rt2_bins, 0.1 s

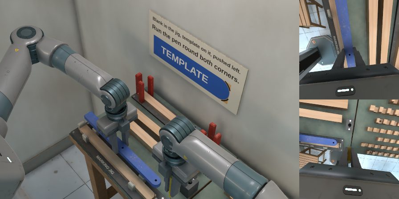R 479 -59 936, -2 1 -100, -1 -100 -1, 12. L 489 202 878, 0 1 -100, 100 -1 0, 33. Base. Camera 86 -416 1861, 46 52 -72, 75 -66 -1

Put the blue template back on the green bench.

0 128 128 128 128 128 128 254 135 128 118 128 128 128 255 128 128 128
